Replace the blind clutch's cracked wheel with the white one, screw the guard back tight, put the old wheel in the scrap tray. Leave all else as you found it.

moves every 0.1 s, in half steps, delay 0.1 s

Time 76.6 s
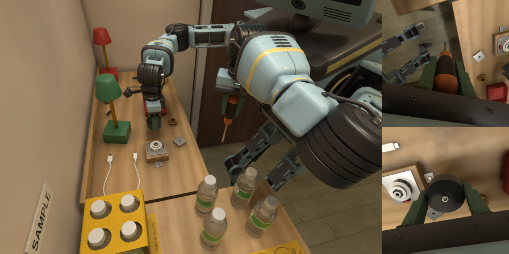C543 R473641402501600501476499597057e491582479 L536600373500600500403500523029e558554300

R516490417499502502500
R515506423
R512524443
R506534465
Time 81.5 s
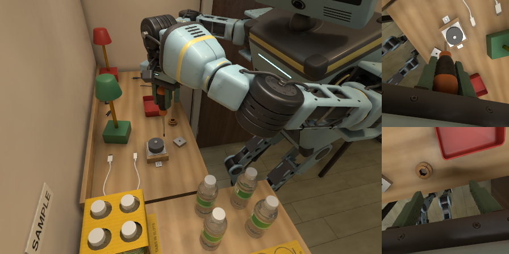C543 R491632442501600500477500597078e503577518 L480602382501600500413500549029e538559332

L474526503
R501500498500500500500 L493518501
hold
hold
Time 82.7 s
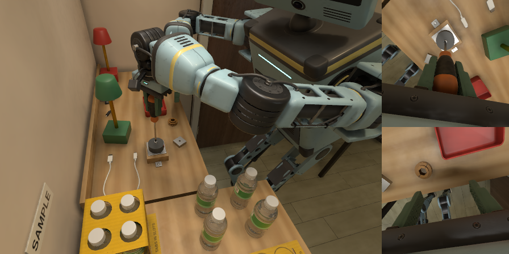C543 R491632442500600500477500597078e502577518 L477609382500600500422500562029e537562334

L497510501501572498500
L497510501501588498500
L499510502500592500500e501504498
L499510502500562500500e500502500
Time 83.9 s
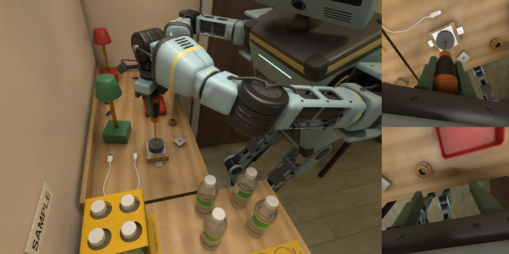C543 R491632442500600500477500597078e503577518 L477609382499600500547500588029e536563334

L502510501500616500500e498508499
L502510501500614500500e498508499
L500510500501614498500e500506500
L500510500501614498500e500506500
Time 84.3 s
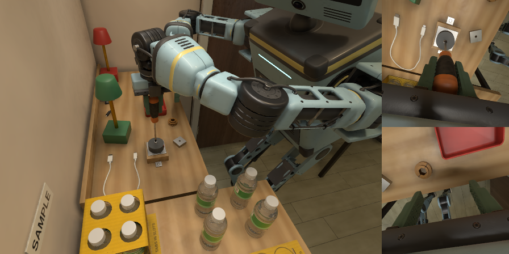C543 R491632442500600500477500597078e503577518 L477609383499600500598501522029e536563334

L502510501500614500500e498510499
L502510501500614500500e502508496
L501510498500614500500e498506499
L501510498500616500500e499506497
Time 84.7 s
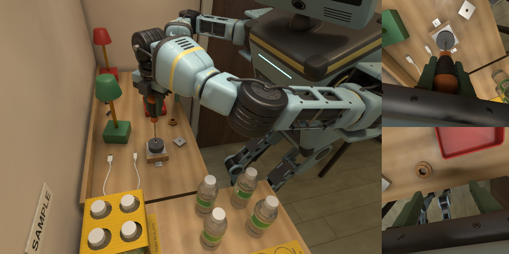C543 R491632442500600500477500597078e503577518 L477609383500600500580500440029e536564334

L501510498500616500500e499506497
L500510500500614500500e502504496
L500510500500606500500
L500510500501566498500
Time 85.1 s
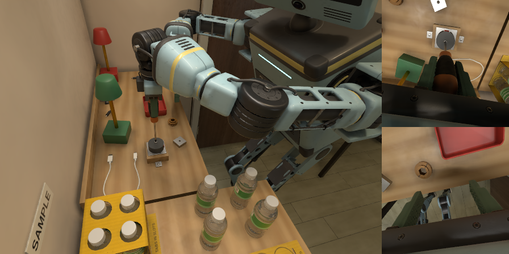C543 R491632442500600500477500597078e503577518 L477609382499600500498500400029e536564334

L500510500501524498500
hold
hold
L500494500501472498500
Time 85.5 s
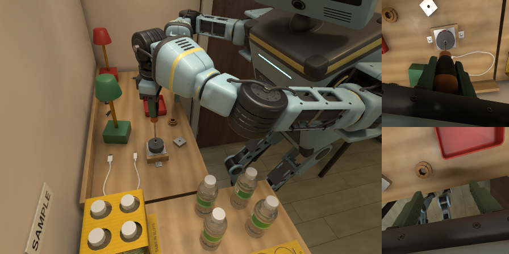C543 R491632442500600500477500597078e503577518 L477609382500600500487500401029e536564334

L500482500501442498500
L499480502500414500500
L499492502500396500500e497490505
L499500502500388500500e498490504
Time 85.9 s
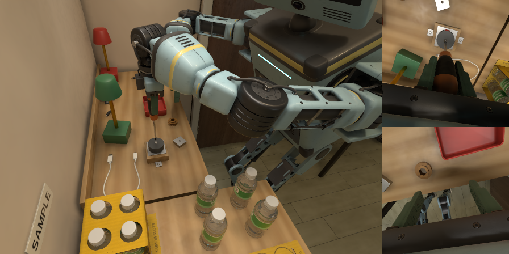C543 R491632442500600500477500597078e502577518 L477606383500600500536500407029e536563334

L498500499498386499500
L500500500501386498500
L500500500501386498500e499498502
L498500499500386500500
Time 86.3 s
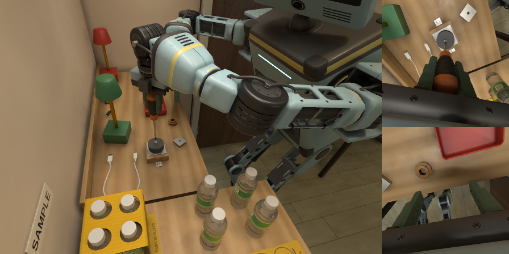C543 R491632442500600500477500597078e502577518 L477606383500600500597500478029e536562335

L497498501500386500500
L500500500501386498500e499492502
L500500500499386497500
L501500498498386499500
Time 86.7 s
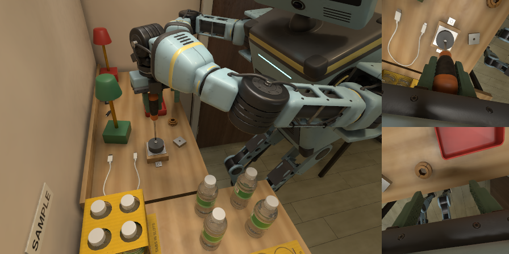C543 R491632442500600500477500597078e503577518 L476606383500600500586500551029e536562335

L500500500500386500500
L498500499500386500500e504494497
L499500497500386500500
L501498498500386500500
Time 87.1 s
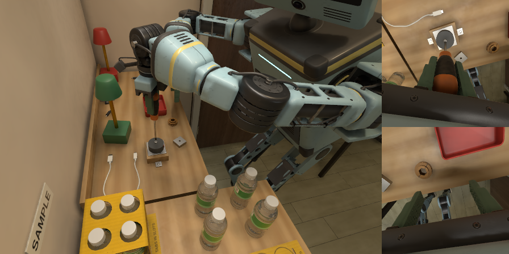C543 R491632442500600500477500597078e503577518 L476606382500600500517500599029e536561335

L503500499501386498500e502498496
L500500500501386498500
L500498500500386500500e500494500
L500498500500386500500
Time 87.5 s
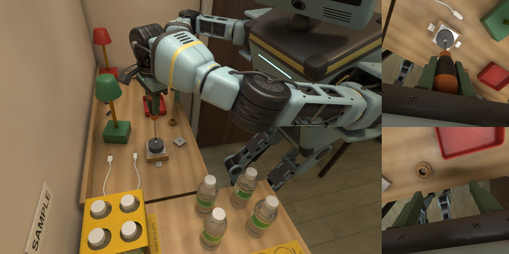C543 R491632442500600500477500597078e502577518 L476606382500600500436500577029e537560334

L501500498500384500500e501492498
L503506499501384498500
L502508501500394500500
L500512500500434500500
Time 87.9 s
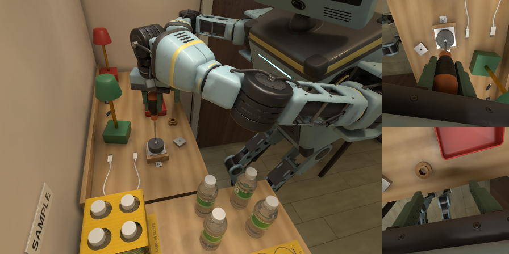C543 R491632442500600500477500597078e503577518 L477607382500600501400500500029e537559334

L500512500500480500500
L500512500500510500500e501500498
L500512500500528500500
L499512502500550500500
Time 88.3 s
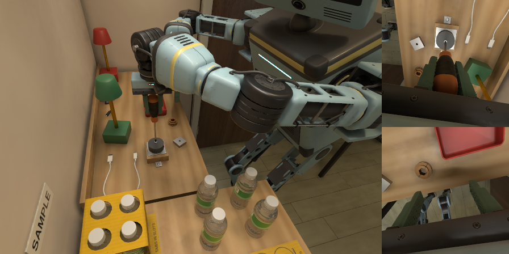C543 R491632442500600500477500597078e503577518 L477609382500600500401500488029e537560334

L497512501500572500500
L498510499500592500500
L498510499502606501500e500508496
L498510499502612501500e499504497
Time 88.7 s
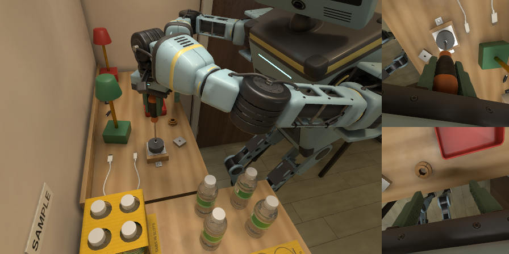C543 R491632442500600500477500597078e503577518 L477609382500600500411500545029e537561334

L497510501500612500500e499506502
L497510501500612500500e496508505
L499510502500612500500e496508503
L499510502500612500500e500506500
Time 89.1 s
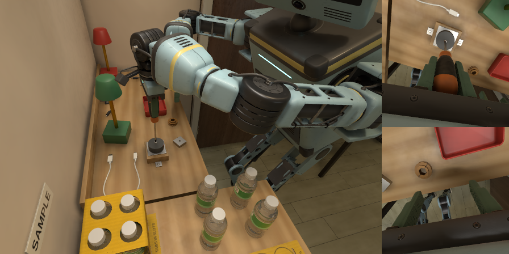C543 R491632442500600500477500597078e503577518 L476609382500600500473500596029e537561334

L499510502500614500500
L499510502500614500500
L499510502502612501500
L499510502502612501500e498506499
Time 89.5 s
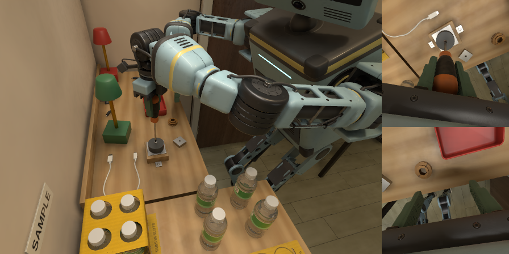C543 R491632442500600500477500597078e503577518 L476609382500600500554500584029e536562335

L499510502500612500500e500504500
L501510503500614500500e501506498
L502510501502614501500e501510494
L500510500502612501500e500508496
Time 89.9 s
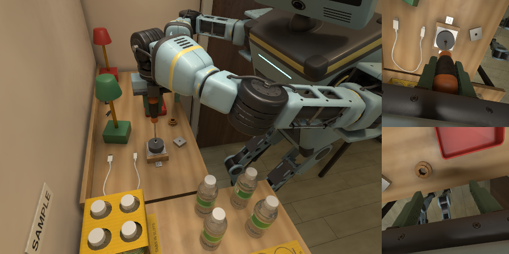C543 R491632442500600500477500597078e503577518 L477609383500600500600500505029e536563334

L500510500500612500500e501506498
L500510500500612500500e502506496
L500510500500612500500e502508496
L500510500500612500500e502508496
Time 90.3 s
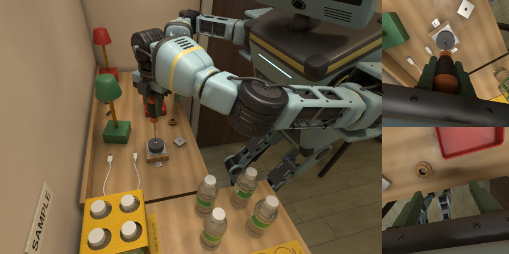C543 R491632442500600500477500597078e503577518 L477609383500600500571500429029e536563334

L500510500500614500500e502506496
L501510498500614500500e499508497
L501510498500604500500e499506497
L498510499500566500500
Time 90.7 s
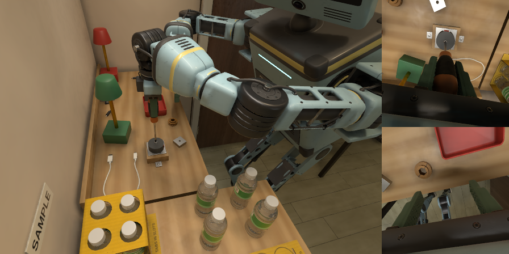C543 R491632442500600500477500597078e503577518 L477609383500600500505500400029e536564334

hold
hold
hold
L500494500501474498500
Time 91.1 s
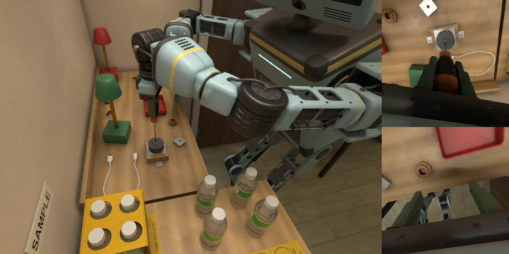C543 R491632442500600500477500597078e503577518 L477609382500600500486500401029e536564334

L500482500501442498500
L500480500500416500500
L500490500500396500500e503488499
L499498502500388500500
